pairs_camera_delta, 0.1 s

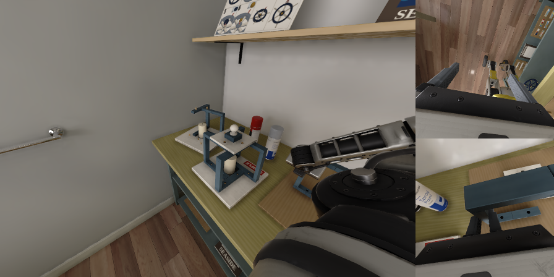R 406 129 578, 55 35 76, 62 43 -65, 16. L -372 223 78, 0 84 55, 76 -35 54, 110. Base. Head -40 33. Camera 1362, 0 -84 -55

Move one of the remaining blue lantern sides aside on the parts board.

R: position x=+1 y=+3 z=+2 rotation rx=-0.1 ry=+0.2 rz=+0.0 grip=-16 | L: position x=+0 y=+0 z=+0 | base forward=+0 left=+0 turn_left=+0.0
